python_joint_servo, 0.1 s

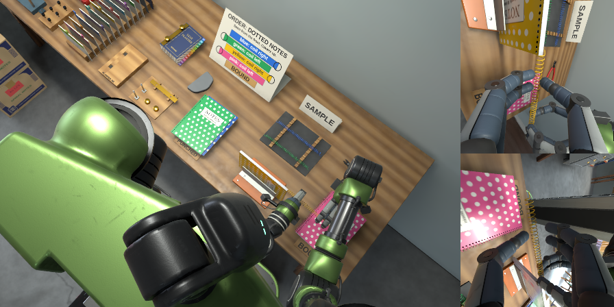R joints -14 7 92 -1 -104 -165, 391 -123 168, -70 -1 -72, -72 4 70, 26, tips 0 -22 145, 12 21 147, -12 21 146. L joints -67 -17 101 -83 -66 -88, 386 -24 167, 66 0 -75, 75 -1 66, 8, tips 0 13 145, 12 -12 146, -12 -13 146. Torso joints 806. Base. Camera 46 -53 1336, 26 23 -94, 65 -76 -1
right.servo_j([-0.243, 0.122, 1.608, -0.015, -1.808, -2.879])
right.gripper.move(0.026)
right.move_thumb(0.000, -0.022, 0.145)
right.move_index(0.012, 0.021, 0.147)
right.move_middle(-0.012, 0.021, 0.146)
left.servo_j([-1.168, -0.289, 1.763, -1.451, -1.153, -1.537])
left.gripper.move(0.008)
left.move_thumb(0.000, 0.013, 0.145)
left.move_index(0.012, -0.012, 0.146)
left.move_middle(-0.012, -0.013, 0.146)
torso.move(0.806)
base.move(0.000, 0.000, 0.000)

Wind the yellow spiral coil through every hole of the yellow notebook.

right.servo_j([-0.263, -0.072, 1.897, -0.092, -1.584, -2.862])
right.gripper.move(0.025)
left.servo_j([-0.976, -0.225, 1.915, -0.893, -1.132, -2.033])
left.gripper.move(0.000)
left.move_thumb(0.000, 0.007, 0.143)
left.move_index(0.012, -0.004, 0.143)
left.move_middle(-0.012, -0.008, 0.144)
